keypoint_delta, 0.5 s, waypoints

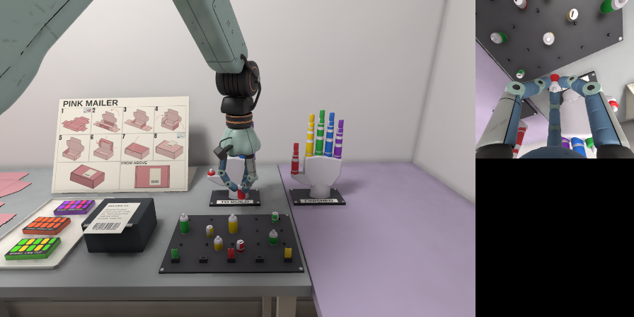R 0 309 619, 0 100 1, -55 -1 84, 14, tips 0 -15 146, 13 7 146, -14 8 146. Base. Camera 400, -1 36 93, 100 3 0

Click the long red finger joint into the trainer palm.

R423446560492500513507500489t500507497i489494494m510494495 B500500500
